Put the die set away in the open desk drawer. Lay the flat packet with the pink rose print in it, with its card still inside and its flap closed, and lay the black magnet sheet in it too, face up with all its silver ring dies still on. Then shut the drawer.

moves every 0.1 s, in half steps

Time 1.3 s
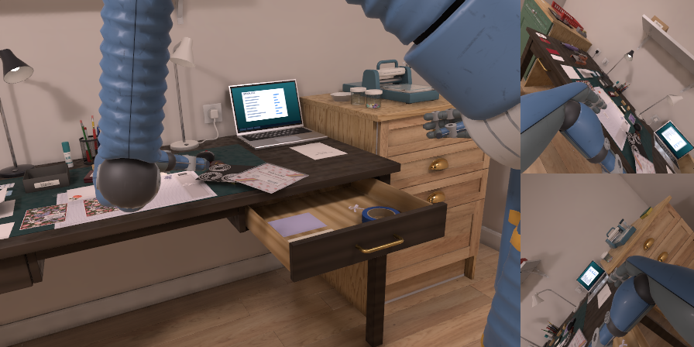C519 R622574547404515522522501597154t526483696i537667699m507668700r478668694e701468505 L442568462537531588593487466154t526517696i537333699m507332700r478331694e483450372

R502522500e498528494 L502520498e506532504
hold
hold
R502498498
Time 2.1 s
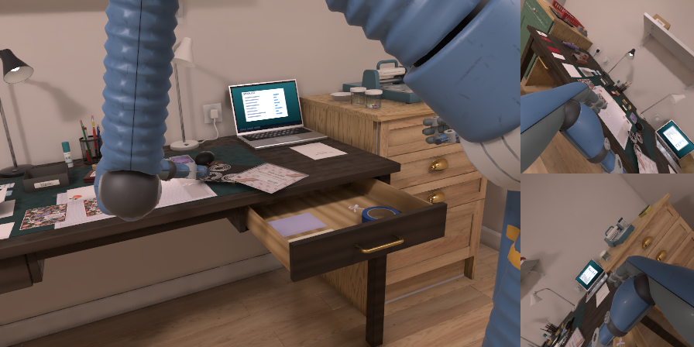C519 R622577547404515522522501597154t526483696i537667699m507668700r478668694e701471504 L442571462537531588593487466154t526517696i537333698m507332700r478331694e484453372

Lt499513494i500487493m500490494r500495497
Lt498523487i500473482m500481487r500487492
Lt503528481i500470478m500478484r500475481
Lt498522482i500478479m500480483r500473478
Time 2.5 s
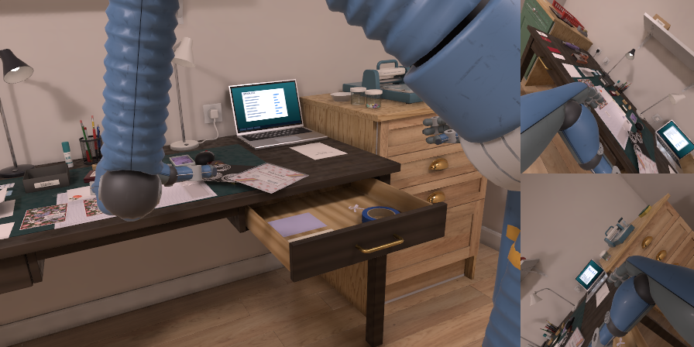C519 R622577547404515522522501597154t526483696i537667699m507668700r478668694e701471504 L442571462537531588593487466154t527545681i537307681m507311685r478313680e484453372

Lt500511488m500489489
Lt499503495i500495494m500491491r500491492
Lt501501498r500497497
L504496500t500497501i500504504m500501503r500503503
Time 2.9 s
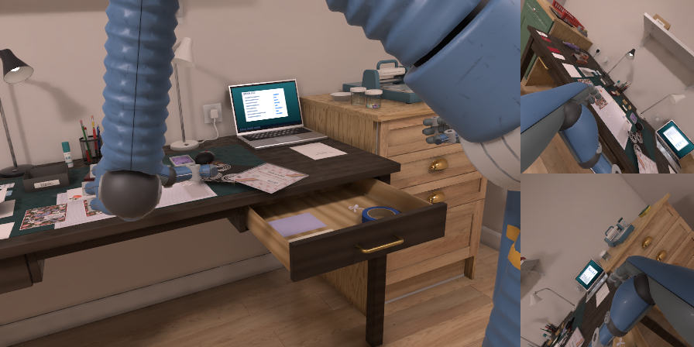C519 R622577547404515522522501597154t526483696i537667699m507668700r478668694e701471504 L442571462537531588593487466154t526552672i537300672m507300674r478299668e484453372

L506496508500504506500t500494503i500505505m500504505r500505505
L513498519501510510500i500505505m500505505r500505505
L520500537499518518500t500499501i500502501m500501500
L525502551499526524500t500494504i500505503m500503501
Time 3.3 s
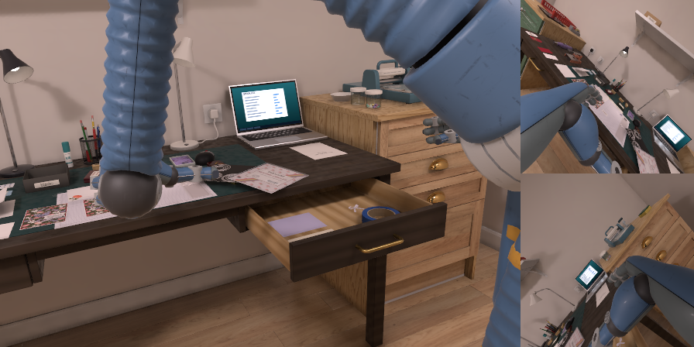C519 R622577547404515522522501597154t526483696i537667699m507668700r478668694e701471504 L444571466540533585591493459154t526547675i537305677m507304679r478304673e483454374

L530502560500530530500t500499501i500501501m500501501
L534502566500532534500t500494504i500504502m500503501
L536502566498532534500t500501499i500498499m500499500
L536500568498532534500
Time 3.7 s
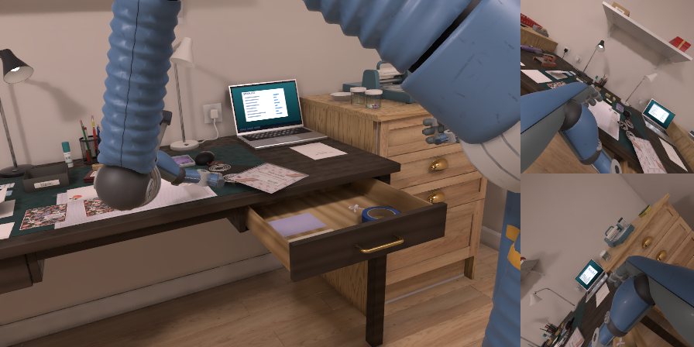C519 R622577547404515522522501597154t526483696i537667699m507668700r478668694e701471504 L450573476549542576581510442154t526543678i537307679m507306680r478304673e483458382

L536500568498532534500
L536500568500532534500
L538502570500532534500
L538500570500532534500
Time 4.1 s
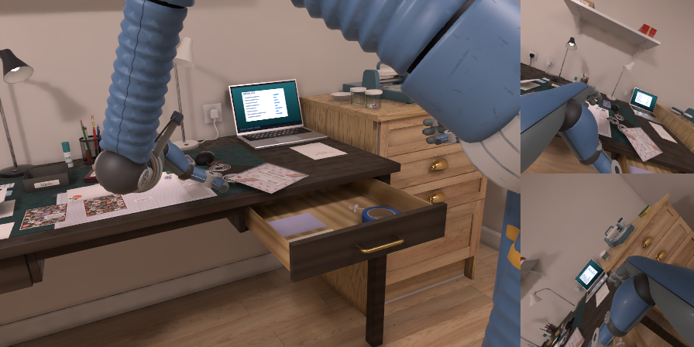C519 R622577547404515522522501597154t526483696i537667699m507668700r478668694e701471504 L456575488554553565564524427154t526544676i537306678m507305679r478304673e485461391

L538502570498532534500
L538500570500532534500
L538500568500530534500
L540500568500530534500
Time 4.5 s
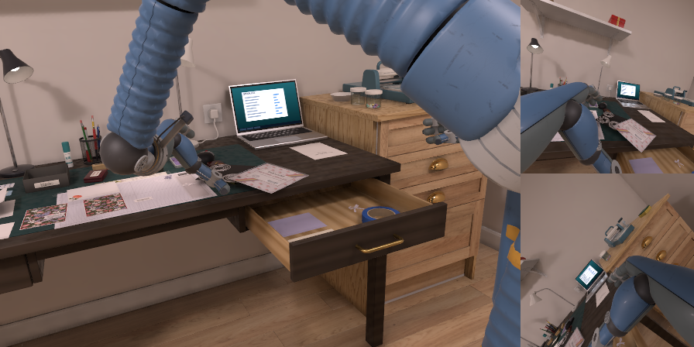C519 R622577547404515522522501597154t526483696i537667699m507668700r478668694e701471504 L462576499555565553542534416154t526544676i537306678m507305679r478304673e489463401

L540500568500530534500
L540502570500532534500
L540502570500532534500
L542502570500532534500
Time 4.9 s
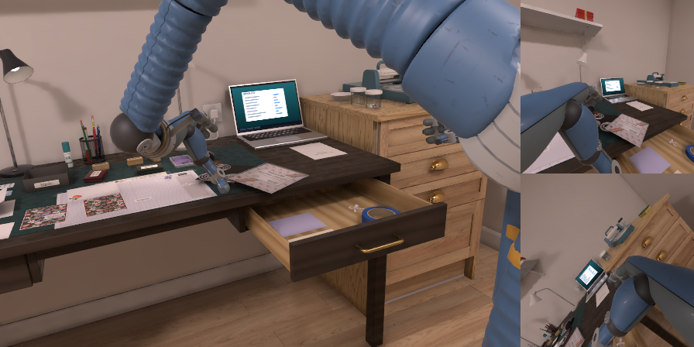C519 R622577547404515522522501597154t526483696i537667699m507668700r478668694e701471504 L469578511550576542516539410154t526544676i537306678m507305679r478304673e495466412

L542500568500532534500
L544502567500530534500
L544504569500530534500
L546508571500532534500
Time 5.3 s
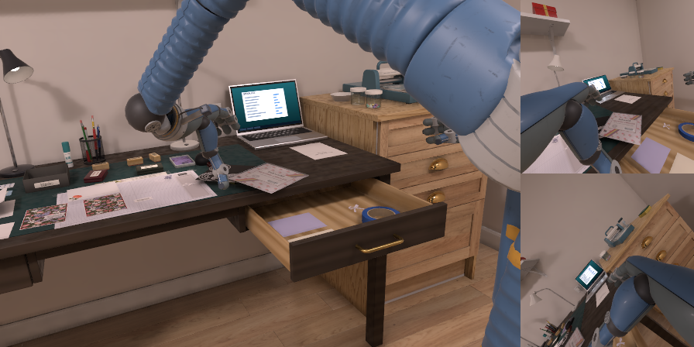C519 R622577547404515522522501597154t526483696i537667699m507668700r478668694e701471504 L475580522542585532490539408154t526544676i537306678m507305679r478304673e503469422

L547510575498532534500
L549516575496532534500
L551522579494530534500
L553530581492530535500
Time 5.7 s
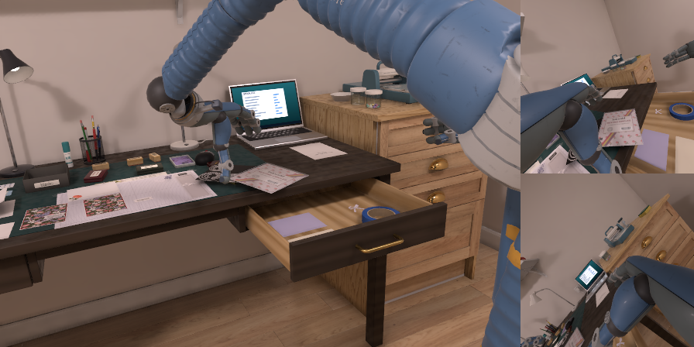C519 R622577547404515522522501597154t526483696i537667699m507668700r478668694e701470504 L483584535529593521464531412154t526544676i537306678m507305679r478304673e512475433

L553538587490528535500
L556548589486526535500
L554554589486522533500
L551554583486518531500
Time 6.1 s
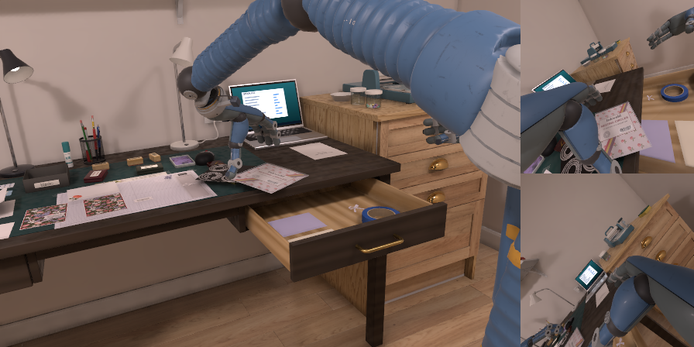C519 R623577547404515522522501597154t526483696i537667699m507668700r478668694e701470504 L491593550512599507445513417154t526544676i537306678m507305679r478304673e523488445

L544548569487514525500
L535538554491512521500
L522524533497508514500
L511510515
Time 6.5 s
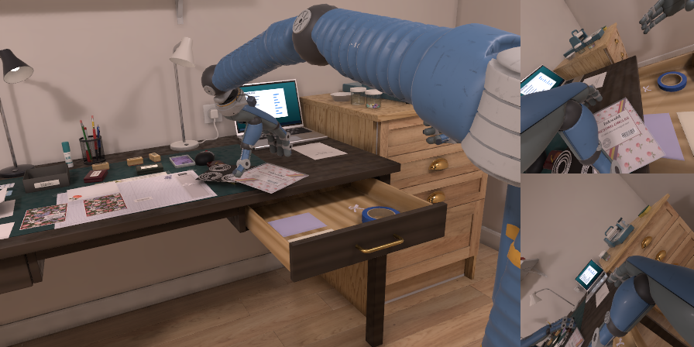C519 R623577547404515522522501597154t526483696i537667699m507668700r478668694e701470504 L496600559501600499438500422154t526544676i537306678m507305679r478304673e528503451

hold
hold
hold
L500508494
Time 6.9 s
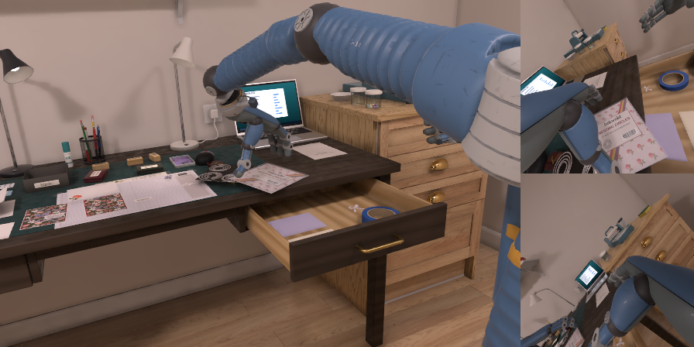C519 R623577547404515522522501597154t526483696i537667699m507668700r478668694e701470504 L496600559500600501438501421154t526544676i537306678m507305679r478304673e528503452

L500518494
L502530494
L502536494
R500496498 L502536494502500498500
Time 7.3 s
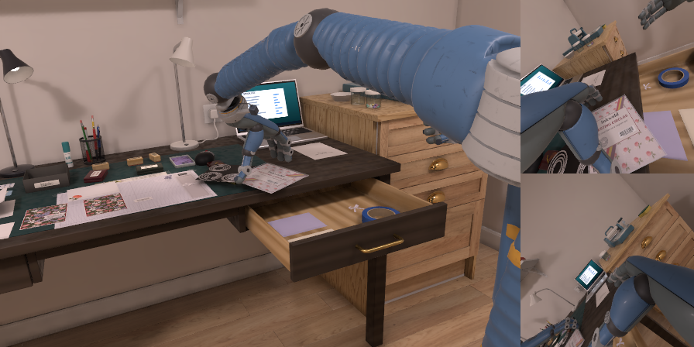C519 R623577547404515522522501597154t526483696i537667699m507668700r478668694e701471504 L496605559501600501438501421154t526544676i537306678m507305679r478304673e528505452

L500530494
L500522496
L502514496
L502506496
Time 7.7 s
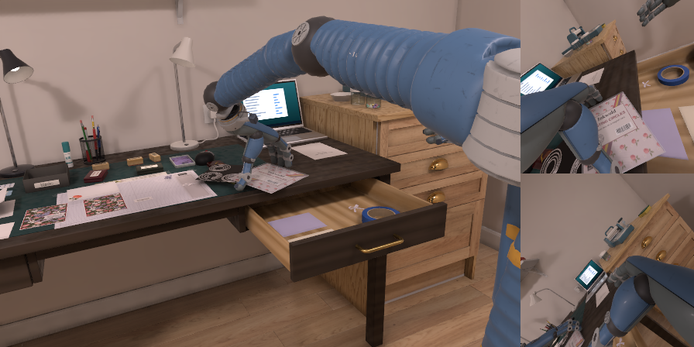C519 R623577547404515522522501597154t526483696i537667699m507668700r478668694e701470504 L496610559501600501438502421154t526545676i537306678m507305679r478304673e527508452

hold
hold
L500492494
L500490494
